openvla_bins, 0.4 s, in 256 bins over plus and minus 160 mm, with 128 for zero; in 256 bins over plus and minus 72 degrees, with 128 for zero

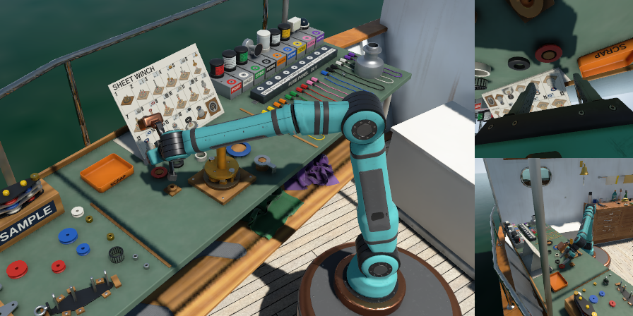R -272 -1 1697, -38 16 91, -84 35 -42, 74. Base. Camera 1168, 0 -77 -64

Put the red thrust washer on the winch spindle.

127 155 152 128 128 128 172 128 128 128
